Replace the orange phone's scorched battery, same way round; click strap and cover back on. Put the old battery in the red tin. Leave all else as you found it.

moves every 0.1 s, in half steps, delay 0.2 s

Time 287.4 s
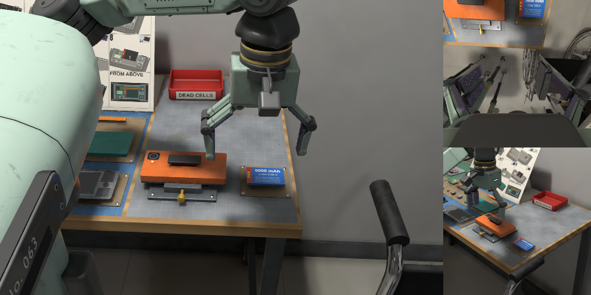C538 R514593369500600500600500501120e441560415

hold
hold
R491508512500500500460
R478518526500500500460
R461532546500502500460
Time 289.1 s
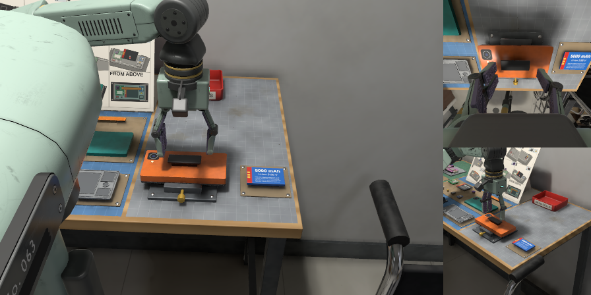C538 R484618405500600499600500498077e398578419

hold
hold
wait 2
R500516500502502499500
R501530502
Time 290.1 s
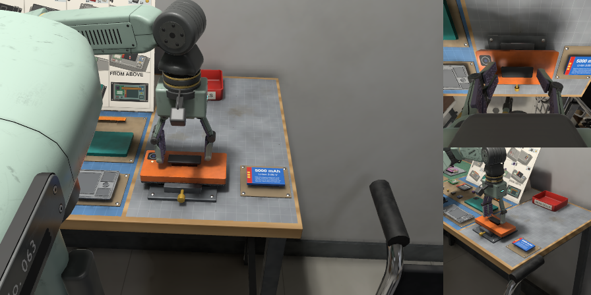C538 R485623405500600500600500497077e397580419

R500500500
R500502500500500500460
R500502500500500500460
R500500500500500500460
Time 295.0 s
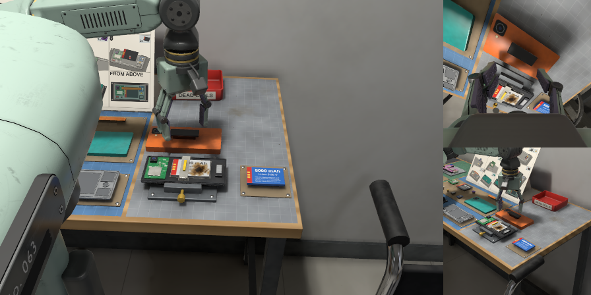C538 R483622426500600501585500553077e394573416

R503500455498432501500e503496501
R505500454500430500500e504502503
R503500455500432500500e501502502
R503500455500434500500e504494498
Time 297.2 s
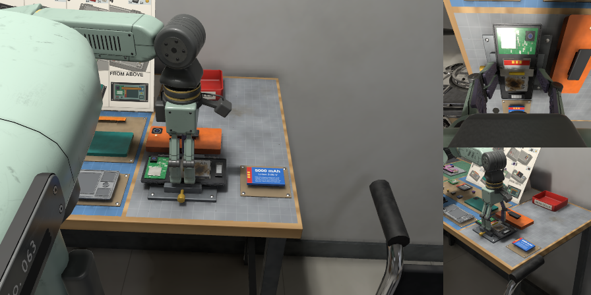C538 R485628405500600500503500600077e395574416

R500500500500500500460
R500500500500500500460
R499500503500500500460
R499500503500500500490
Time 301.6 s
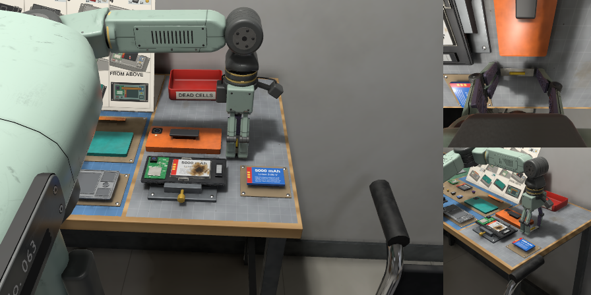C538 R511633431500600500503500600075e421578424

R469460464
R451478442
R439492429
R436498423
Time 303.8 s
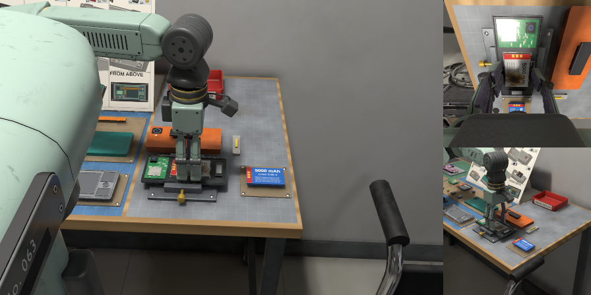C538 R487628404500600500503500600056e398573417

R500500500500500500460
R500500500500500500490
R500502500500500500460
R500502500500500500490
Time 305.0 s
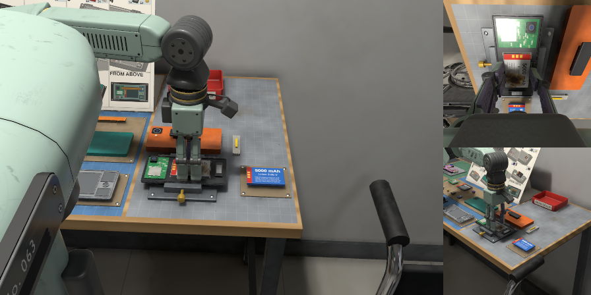C538 R487628404500600500503500600047e398573417

R500454516500480500500
R500464541500470500500
R498482563500464500500
R496494577500460500500
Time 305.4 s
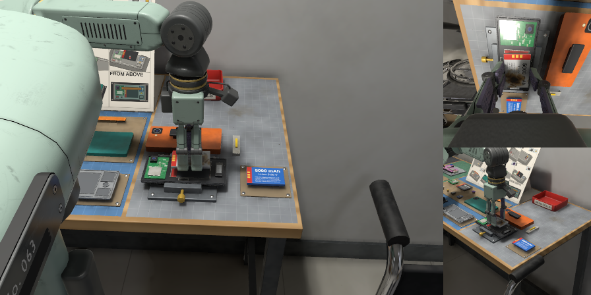C538 R487622406500600500496500600047e398570416

R495498580500460500500
R497498579502460499500
R497500579503460501500
R496500582503460501500
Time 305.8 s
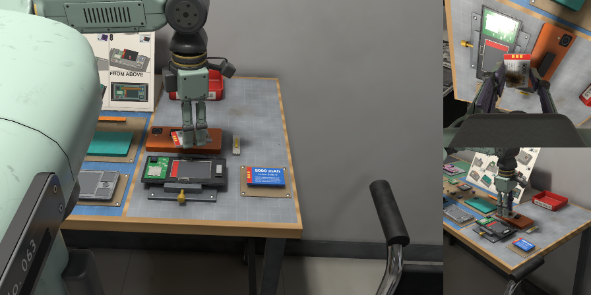C538 R487619421500600499469501595047e397568415

R496500582500460500500
R498500581500460500500
R496500577503460501500
R497500579503460501500
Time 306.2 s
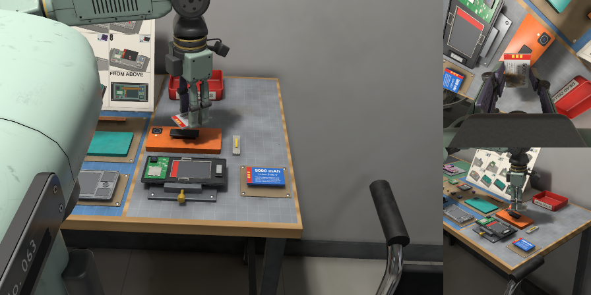C538 R486619440500600499439501579047e400567415

R498500581502460499500
R497500579502460499500
R496500577502460499500
R497500579502460499500
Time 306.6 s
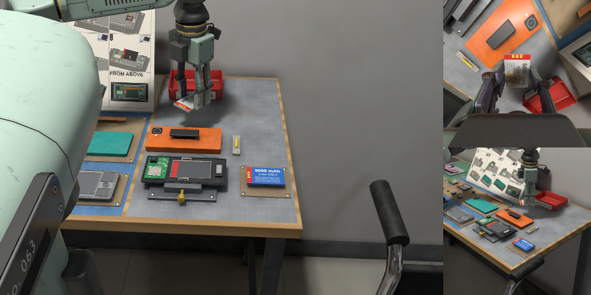C538 R486619454500600499421500561047e404567417

R497500579503460501500
R498500581503460501500
R497500579500460500500
R499502578500460500500
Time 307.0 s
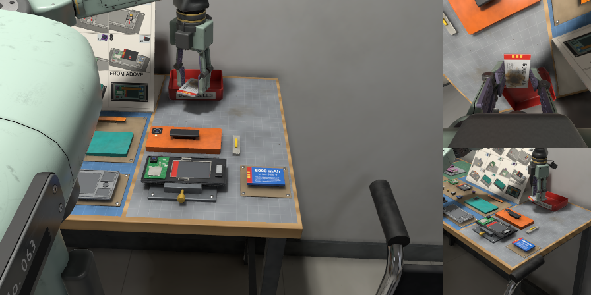C538 R485619473500600500405500532047e414569420

R498504576503462501500
R499514557503472501500
R499522537503484501500
R501518515
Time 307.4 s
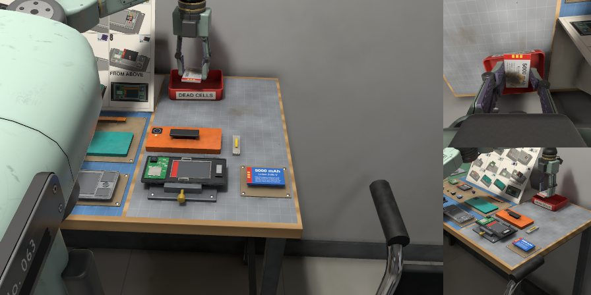C538 R484620487500600499400500508047e424572422

hold
R500500500500500500500
hold
hold
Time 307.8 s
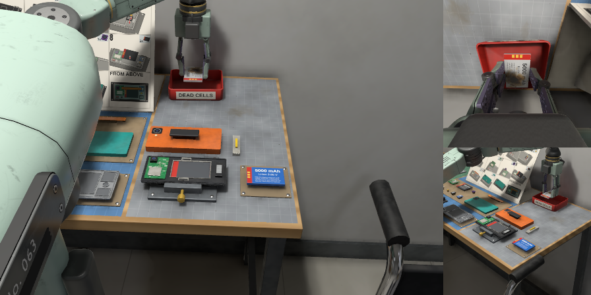C538 R484623492500600500400500500047e428575423

hold
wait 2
R503514501500498500500
R505530502500496500500
R505542502
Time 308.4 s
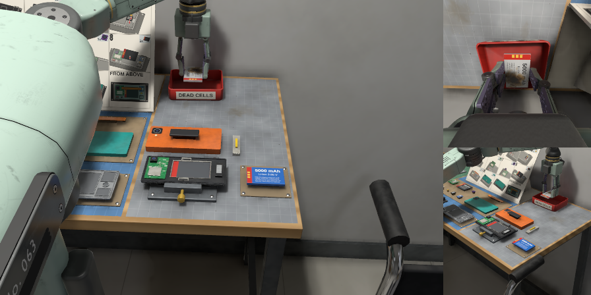C538 R484623492500600500400500500047e428575423

R505544502
R504534500
R503522501
hold
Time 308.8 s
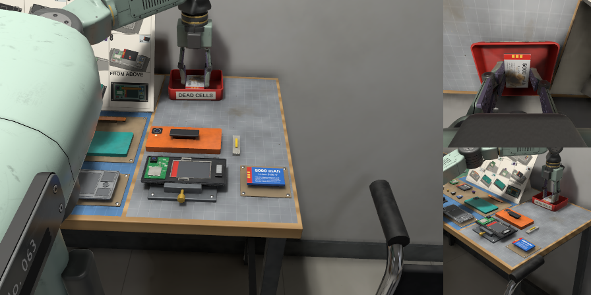C538 R485630492500600500400500499047e427578424

hold
R500500500
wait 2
R500500500500500500510
R500500500500500500508
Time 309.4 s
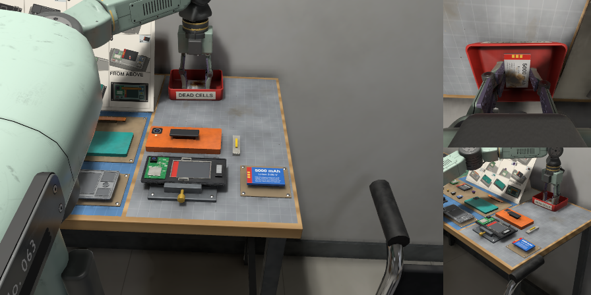C538 R486633493500600500400500499047e427579424

hold
hold
hold
hold
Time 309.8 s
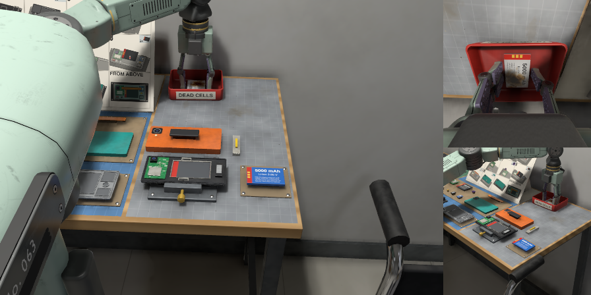C538 R486633493500600500400500499055e427579424

R500482500500502500504
R502462499500506500500
R507446487500516500500
R513446473500528500500
R524462444500540500500
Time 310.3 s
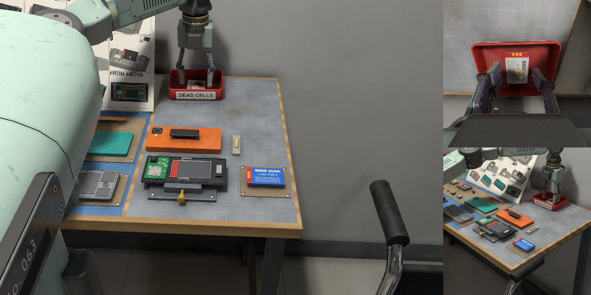C538 R486628492500600500400500502060e428578424

R536484419500546500500
R542498405500548500500
R543500399499550498500
R546500396497552499500
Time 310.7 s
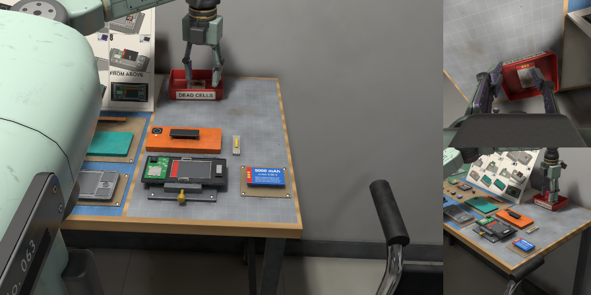C538 R493622477500600501406500534060e422571421

R548500395498554501500
R545500398498552501500
R545500398497550499500
R544500397497552499500
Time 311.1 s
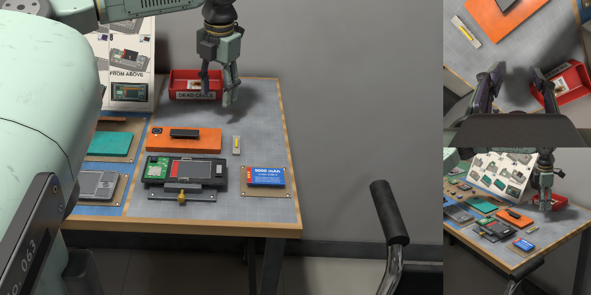C538 R501622458500600501423499563060e419569421

R545500398498550501500
R545502398498552501500
R547500397499552498500
R545500398499552498500
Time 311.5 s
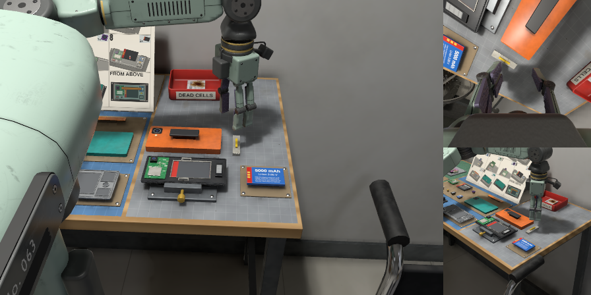C538 R510622436500600501451499587060e421568420

R544500401498550501500
R543504404498548501500
R540506410497544499500
R528514437499530498500
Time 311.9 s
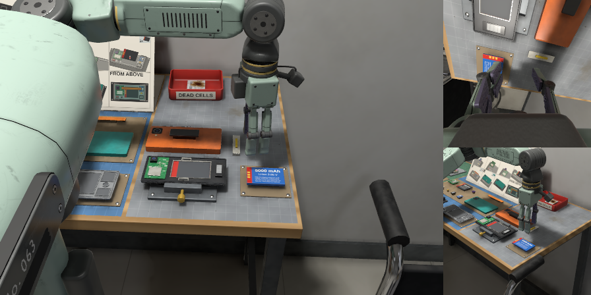C538 R520622412500600501491499600060e431568420

R515520465500516500500
R506516485
R502506495
hold
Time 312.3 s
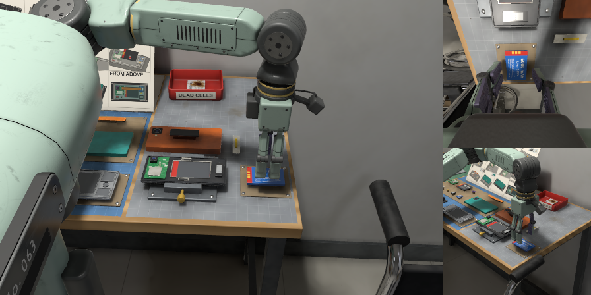C538 R524625403500600501506499600060e436569421

hold
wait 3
R499510503500498500500
R499522503500496500500
R499526503500496500500
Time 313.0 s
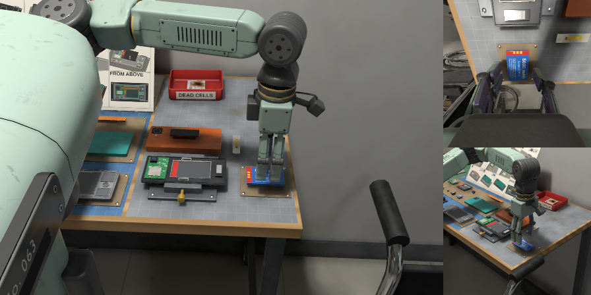C538 R524625403500600501505499600060e436569421

R501524502
R501518502500498500500
R500512500
hold
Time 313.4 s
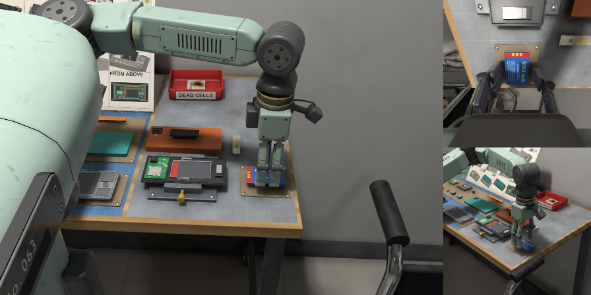C538 R524630403500600501503499600060e436572421

hold
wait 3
R500500500500500500460
R500500500500500500460
R500500500500500500460
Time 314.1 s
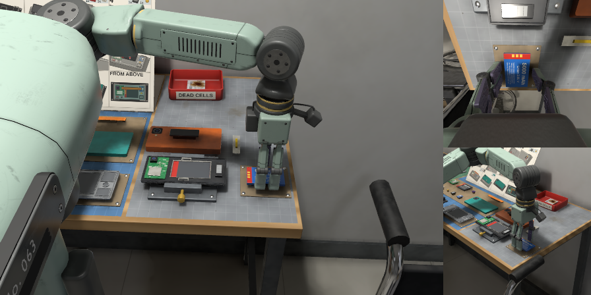C538 R524631403500600500503500600060e436572422

R500500500500500500460
R500500500500500500460
R500500500500500500490
R500500500500500500490
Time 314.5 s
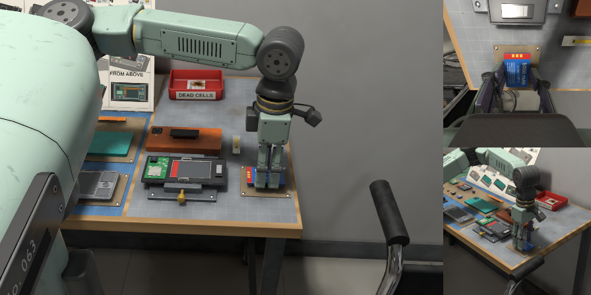C538 R524631403500600500503500600048e436572422

R500500500500500500490
hold
hold
hold
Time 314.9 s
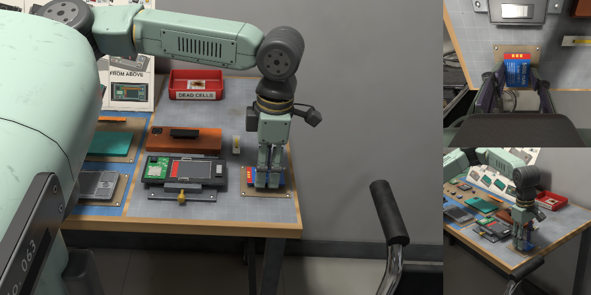C538 R524631403500600500503500600047e436572421

hold
R500486500
R496470500
R478460501
R453462501
R424476502e425498500
R406492503498502501500
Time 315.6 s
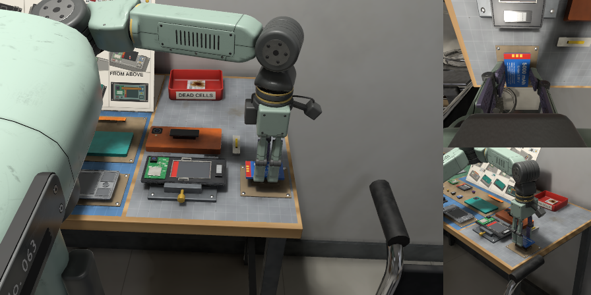C538 R521625403500600501502499600047e431569421

R397500503
R396500501
R408504502
R424508502
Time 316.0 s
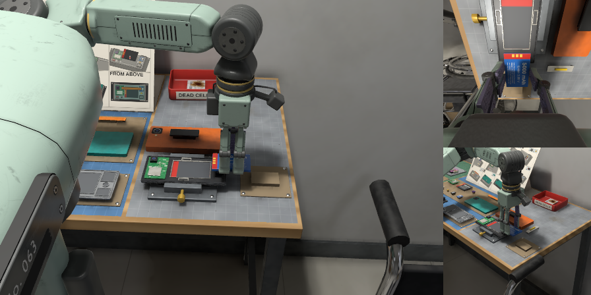C538 R502623404501600500503500600047e410570419

R451514502
R475518500
R493514499
hold
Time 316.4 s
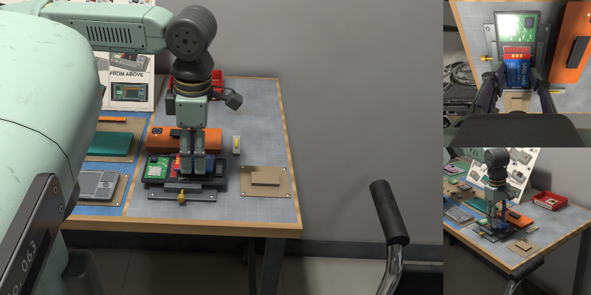C538 R488625405500600500503500600047e399573417

hold
R500500500
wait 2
R500502500
R500504500
R500506500
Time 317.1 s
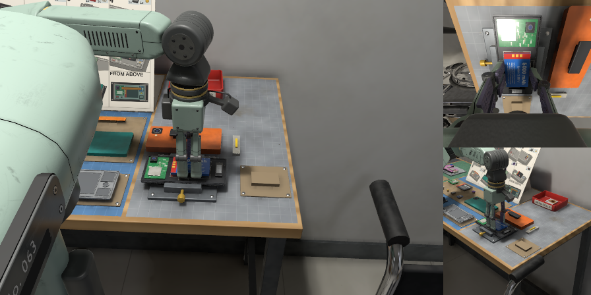C538 R487627405500600500503500600047e398573417

R500508500
R500508500
R500508500
R500510500
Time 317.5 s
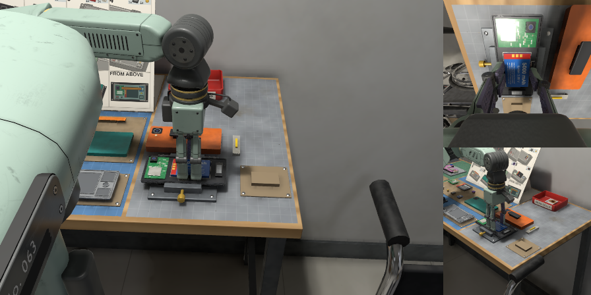C538 R487628405500600500503500600047e398574417

R500512500
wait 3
R500506500
R500502500
R500500500
R500498500
hold
hold
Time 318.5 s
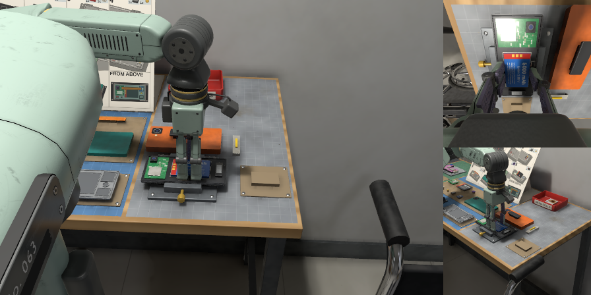C538 R487628405500600500503500600047e398574417

hold
hold
hold
hold
R500500500500500500512
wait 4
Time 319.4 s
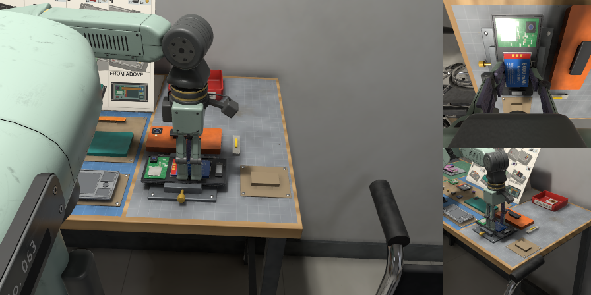C538 R487628405500600500503500600055e398574417

hold
R504486503500502500460
R509472509500510500460
R518470520500532500460
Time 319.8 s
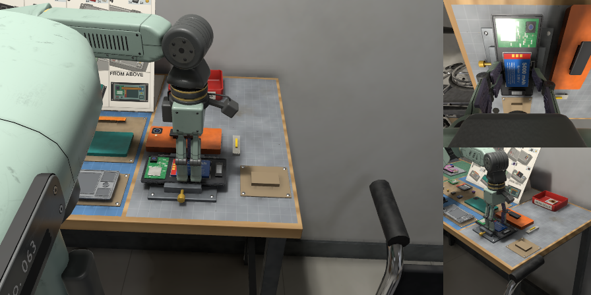C538 R488627405500600500504500600059e399573417

R526480531500554500460
R533490539500566500466
R534496541500568500500
R534500541500568500500
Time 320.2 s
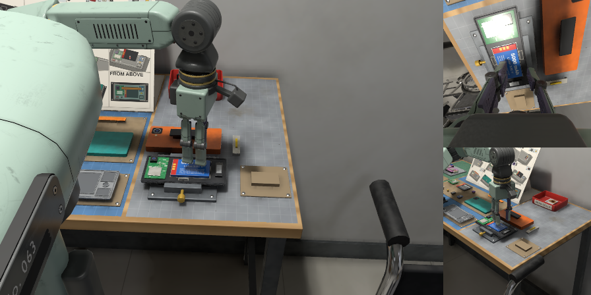C538 R493622410500600500536500593030e404576420

R535502540500568500500e533510511
R535502540502568499500e530492504
R535498540502568499500e532498505
R534500541502568499500e533514510
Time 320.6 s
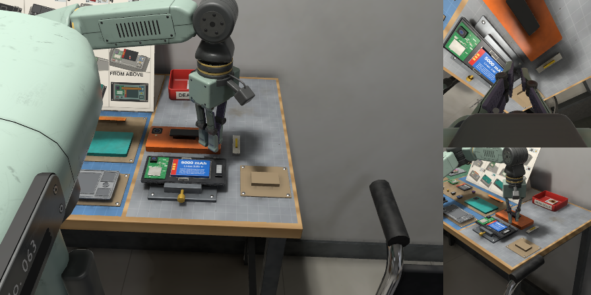C538 R500622419500600500576500565014e411578422

R534502541500568500500e534514509
R533506539500568500500e530492502
R531510536502564499500e528492501
R524520528502548499500e518508504
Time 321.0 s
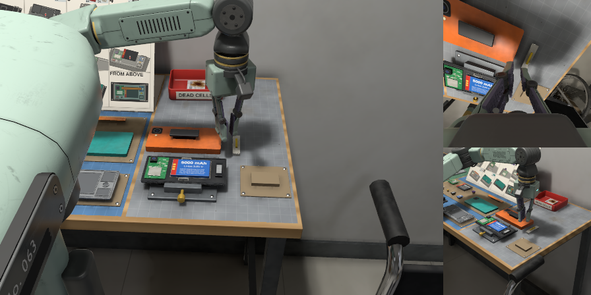C538 R506623427500600499596501528014e417580424

R516526517500528500500e510520506
R507520508e502514504
Re498504501
R500500500502500499500
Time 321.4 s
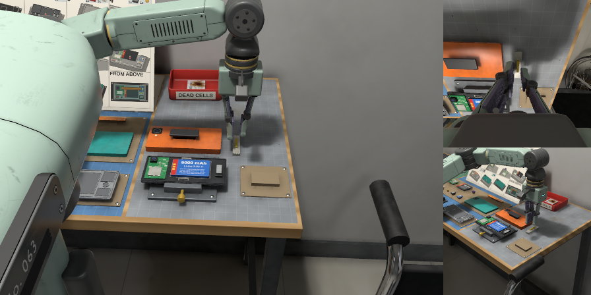C538 R511627432500600500600500497014e422581425

hold
hold
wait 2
R500516500
R500530500
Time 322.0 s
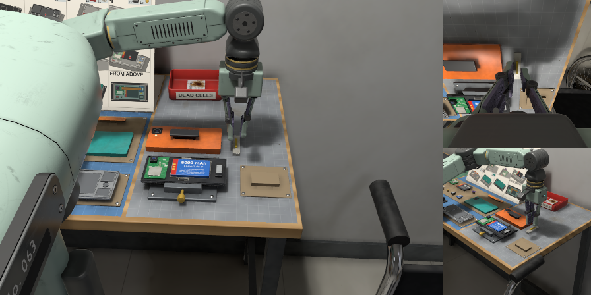C538 R511627432500600500600500497014e422581425

R500534500
R500524500
R500510500500502500500
R500504500
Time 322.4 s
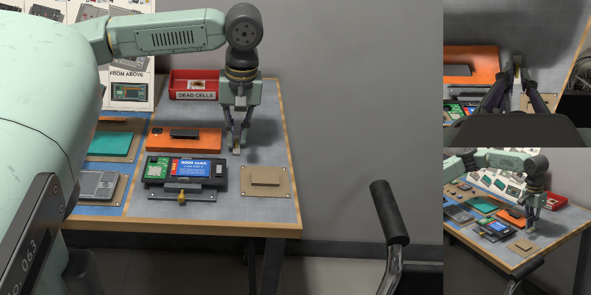C538 R511632432500600500600500498014e422584425

hold
R500502500500500500487
hold
hold
hold
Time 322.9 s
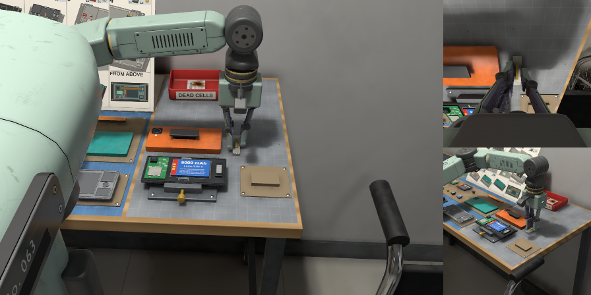C538 R511633432500600500600500497012e422584425

hold
hold
hold
hold
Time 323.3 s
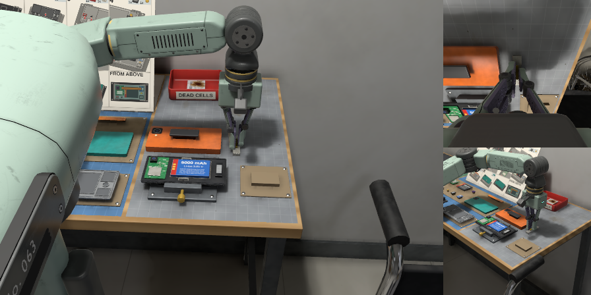C538 R511633432500600500600500497005e422584425

hold
hold
R500486500
R500468500
R499450498
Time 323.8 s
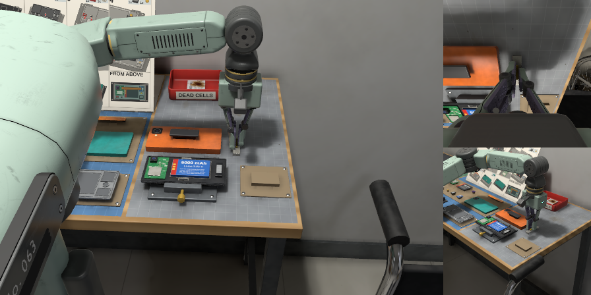C538 R511633432500600500600500497004e422584425

R494446494
R480460479
R460478460
R444494442
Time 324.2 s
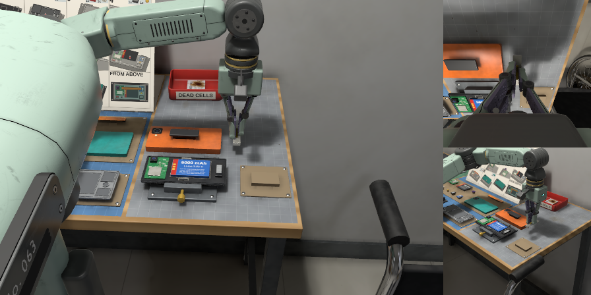C538 R510624431500600500600500497004e422580424

R432498430
R428500425
R429502427
R437506434496498502500
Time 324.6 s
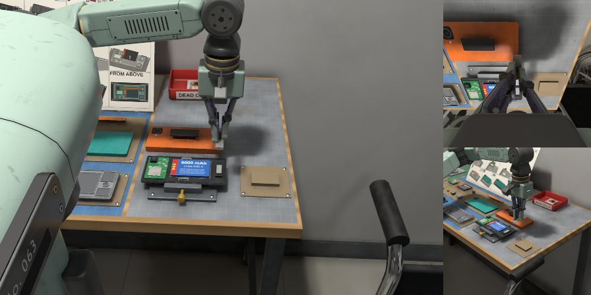C538 R498622418500600501600500497004e407578422

R447510444
R469516467
R485520485
R497514495
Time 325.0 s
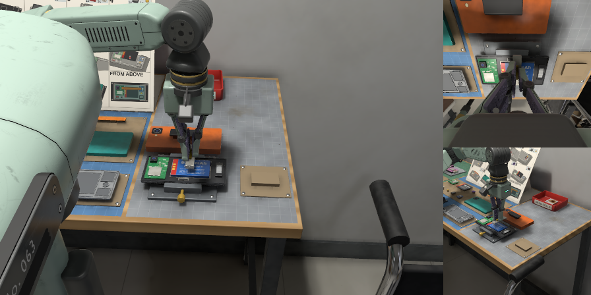C538 R486622407500600501600500497004e398579419

R499506498
hold
hold
hold
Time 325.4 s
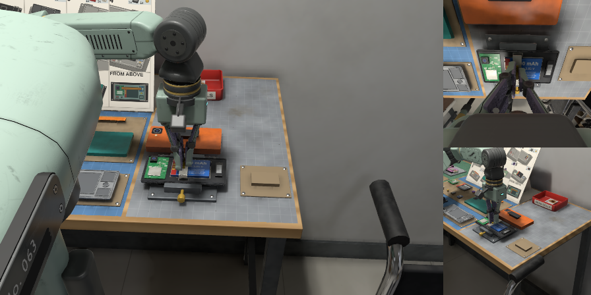C538 R484625405500600500600500497004e397580419

R503502501
R503506501
R500508500
R500508500
R500508500
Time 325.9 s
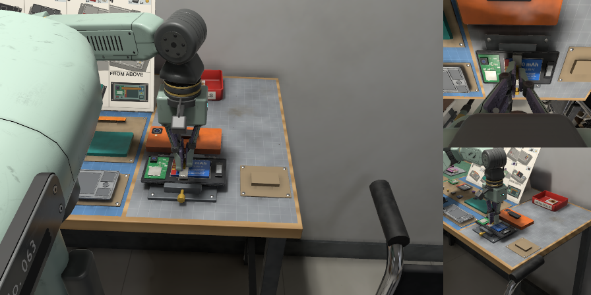C538 R484626405500600500600500497004e397581419

R500510500
R500512500
R500514500
R500518500
R500520500
R500522500
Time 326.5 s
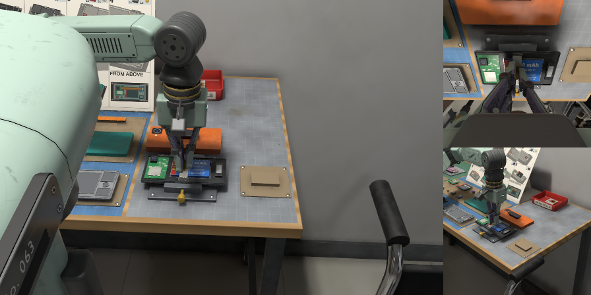C538 R484627405500600500600500498004e397581419

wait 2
R500510500
R500502500
R500500500
R500498500
